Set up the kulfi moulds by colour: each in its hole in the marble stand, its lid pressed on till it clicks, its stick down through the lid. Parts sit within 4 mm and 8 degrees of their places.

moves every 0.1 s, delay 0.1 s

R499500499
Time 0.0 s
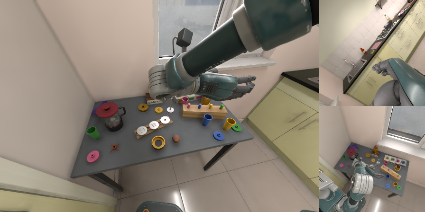C544 R556540328568513572573502432096t515488623i521606624m504606625r487607622l472604602e551483273 E505545

B500499504
B499495515
B499490530
B499485545
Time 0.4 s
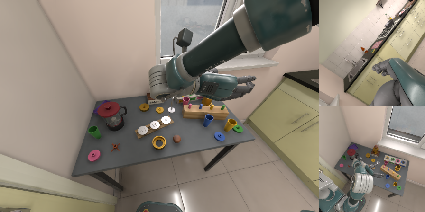C544 R556540328568513572573502432096t515488623i521606624m504606625r487607622l472604602e552483273 E505545

B499481558
R499499499 B498477568
B498475575
B498474578
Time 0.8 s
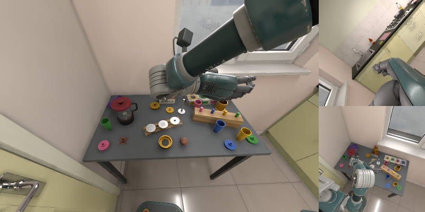C544 R556540328568513572573502432096t515488623i521606624m504606625r487607622l472604602e551482273 E505545

B499475578
B499476574
B499478567
B499481557
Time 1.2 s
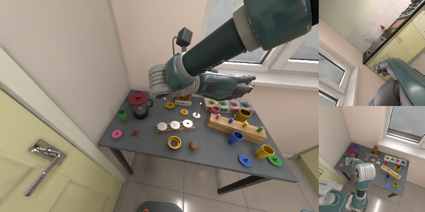C544 R556540328568513572573502432096t515488623i521606624m504606625r487607622l472604602e551483273 E505545

B499485546
B499490531
B499495516
hold
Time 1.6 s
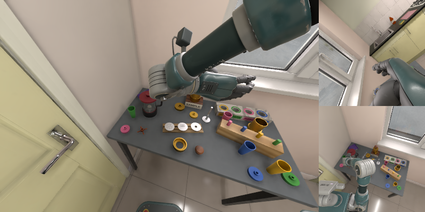C544 R556540328568513572573502431096t515488623i521606624m504606625r487607622l472604602e550482273 E505545

hold
R499500499
hold
hold
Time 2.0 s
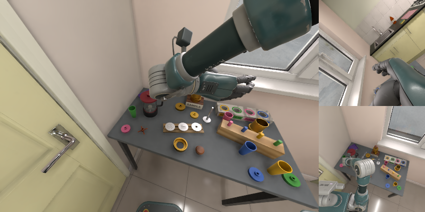C544 R556540328568513572573502432096t515488623i521606624m504606625r487607622l472604602e551483273 E505545

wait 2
R498500499
R495502501498498500500
R489508507494494501500e503505508
R479515513489489503500e506510514
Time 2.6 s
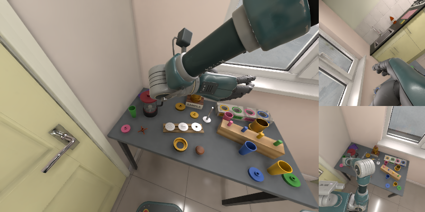C544 R555541329566514573574501433096t515488623i521606624m504606625r487607622l472604602e551483274 E505545

R470522519484483504500e509515521
R459527522479478504500e511520525
R450530522476473504500e513526530
R442531521475469505500e514531532
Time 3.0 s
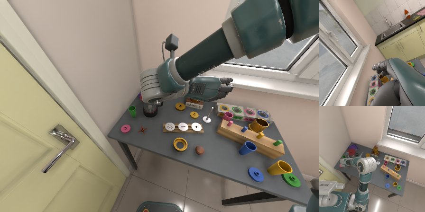C544 R538553338541541582591490459096t515488623i521606624m504606625r487607622l472604602e555491284 E505545

R437528518476466505500e516536533
R435523514477464505500e517541532
R436515511480463504500e518545530
R441507509484464504500e518547527
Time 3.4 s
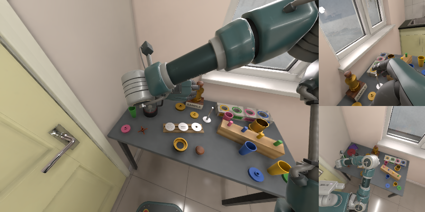C544 R515563344504566575600491503096t515488623i521606624m504606625r487607622l472604602e561507297 E505545

R449499509489466504500e518549524
R459492509493470503500e518549520
R470487510496474503500e517546515
R480485510499478502500e515543511
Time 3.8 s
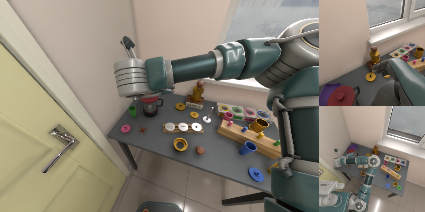C544 R494563348470576558589499546096t515488623i521606624m504606625r487607622l472604602e568525305 E505545

R488485510501483502500e515536507
R495487509502487501500e510532505
R498489508502491501500e508524503
R499493505502495500500e506517502
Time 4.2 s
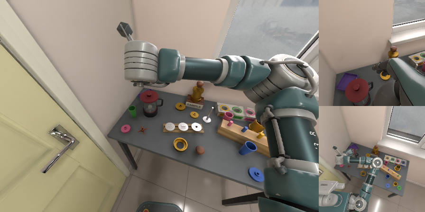C544 R490557352457575550576501565096t515488623i521606624m504606625r487607622l472604602e572538307 E505545

R499497502
hold
hold
hold
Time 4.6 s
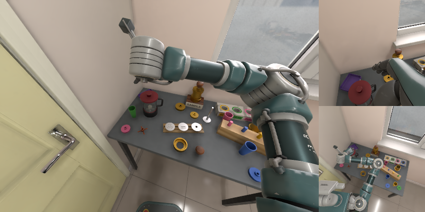C544 R490556353455574549574500567096t515488623i521606624m504606625r487607622l472604602e572540307 E505545

hold
hold
R498499498
hold
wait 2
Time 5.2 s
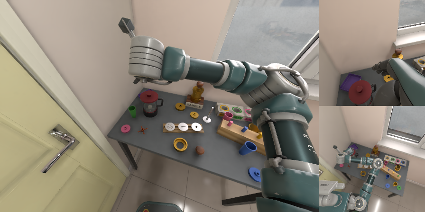C544 R490556353455574549574500567096t515488623i521606624m504606625r487607622l472604602e572539307 E505545

R499500499
R499505499e501506500
R499513499e501514500
R499522499e502522500
R499526499e502525500
R498525499e501524500
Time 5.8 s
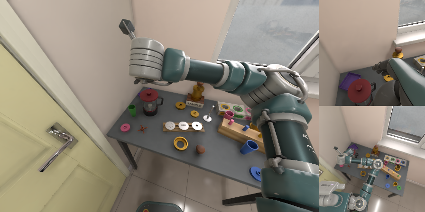C544 R490557353455574549574500567096t515488623i521606624m504606625r487607622l472604602e572541307 E505545

R498524498e501524500
R498522498e501524500
R499519499e501522500
R499511499e501515499
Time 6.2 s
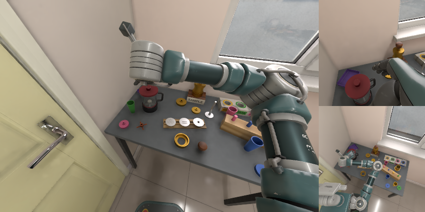C544 R490558352455574549574500567096t515488623i521606624m504606625r487607622l472604602e572541307 E505545

hold
hold
hold
hold
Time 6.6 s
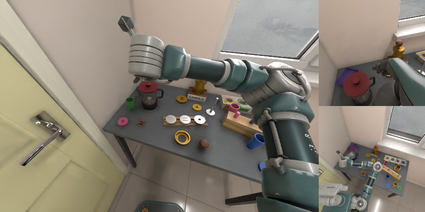C544 R490555352455574549574500567096t515488623i521606624m504606625r487607622l472604602e572539307 E505545

hold
hold
Ri499500500m500491500r500498500
Ri497500500m500470494r500475500l501490505
Ri495500500m501447474r501445484l504460505
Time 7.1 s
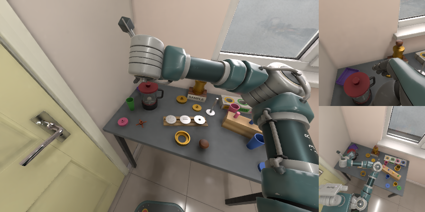C544 R490556353455574549574500567096t515488623i520606624m504595625r487600622l472603603e572539307 E505545

Ri495500500m502449453r502440459l507438484
Rm502469457r502461446l506448457
Rr502487462l503475456
Rm501499492l500497472
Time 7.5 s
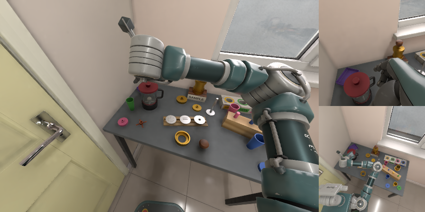C544 R490556353455574549574500567071t515488623i515605624m506544577r490540571l479538570e572539307 E505545

Rr500500495l500500493
Rm500500499r500500498l501500498
Rl501500498
hold
E493500
E473499
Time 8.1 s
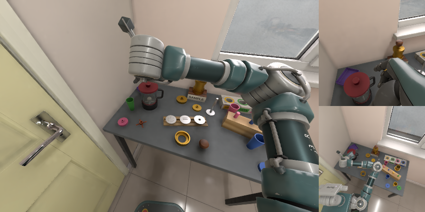C544 R490556353455574549574500567072t515488623i515605624m506544574r490540566l479539560e572539307 E505545

E447498
E431498
E435498
hold
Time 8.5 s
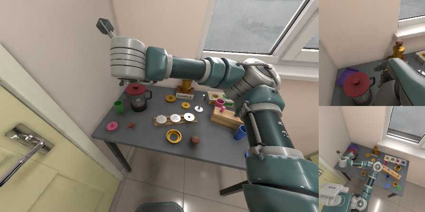C544 R466556348446574540559500580072t515488623i515605624m506544574r490540566l479539560e556539320 E493544

hold
hold
hold
hold
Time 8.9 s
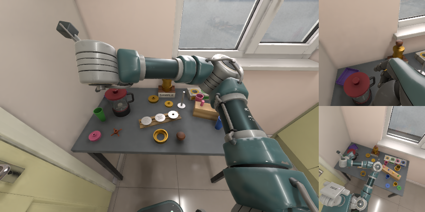C544 R454556343442574534550500586072t515488623i515605624m506544574r490540566l479539560e546539325 E487544

hold
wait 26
R491510498500501500500t500505502i500490502e494493499
R482521497500503500500t500510502i500484502e485486498
R470530495500506500500t500511501i500484501e469485497
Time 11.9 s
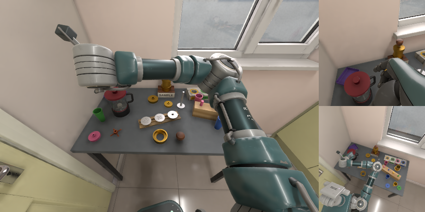C544 R450560343443574535552500586062t515492624i515596626m506544574r490540566l479539560e543537325 E487544

R462533492500507500500t500512500i500489500e456487495
R458537493500509500500t500510500i500496500e447498494
R459538495500511500500e443516494
R462542499499514500500t500509500i500488499m500500499r500500499l500500499e444529493
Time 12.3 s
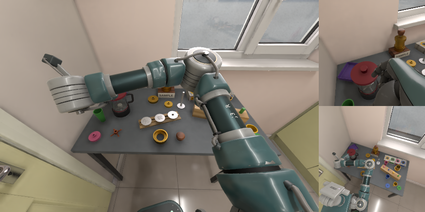C544 R435575342448574542562500578044t515505625i515587626m506544574r490540566l479539560e524536323 E487544

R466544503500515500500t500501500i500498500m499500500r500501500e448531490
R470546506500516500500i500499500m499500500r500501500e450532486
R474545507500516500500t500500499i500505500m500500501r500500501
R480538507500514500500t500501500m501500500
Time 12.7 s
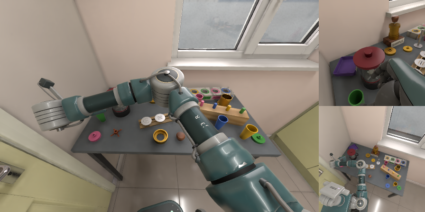C544 R423593345458575552578500563041t515507625i515583625m506544574r490541566l479539559e503549318 E487544

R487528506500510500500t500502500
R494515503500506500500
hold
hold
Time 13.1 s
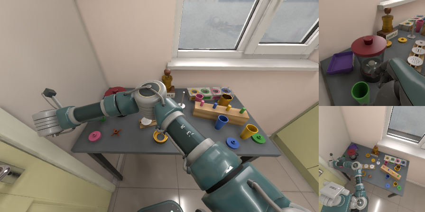C544 R420601347464575556584500554039t515509625i515584625m507544574r490540567l479539559e496554314 E487544

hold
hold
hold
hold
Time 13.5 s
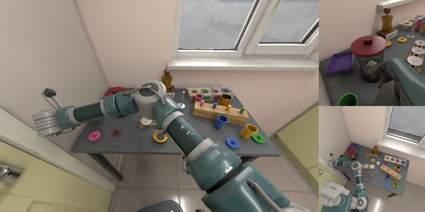C544 R420601347464575556584500555039t515509625i515584625m507544574r490540567l479539559e496554314 E487544

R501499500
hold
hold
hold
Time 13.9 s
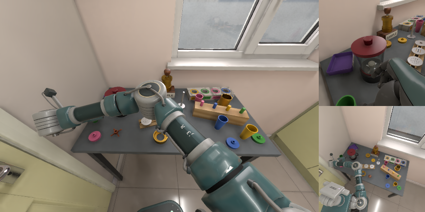C544 R420601347464575556584500555039t515509625i515584625m507544574r490540567l479539559e496554314 E487544

hold
hold
R500495500500496500500
R499490500500492501500
R497490500501487501500
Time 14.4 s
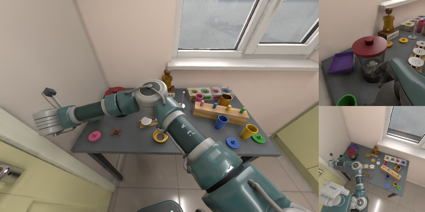C544 R420599347461575554581500559039t515509625i515584625m507544574r490540567l479539559e498552315 E487544

R494494499501484500500e517500509
R492498501500483500500e516509509
R490502501500483501500e516512509
R490505502500483501500
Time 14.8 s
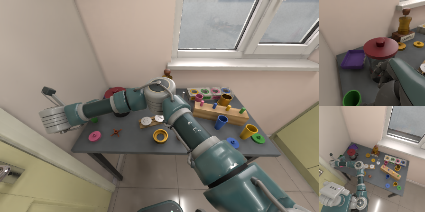C544 R415599347448574542563501578039t515509625i515584625m507544574r490540567l479539559e505555319 E487544

R490506502501484501500
R492507502501486500500
R494506502500490500500
Re506517502
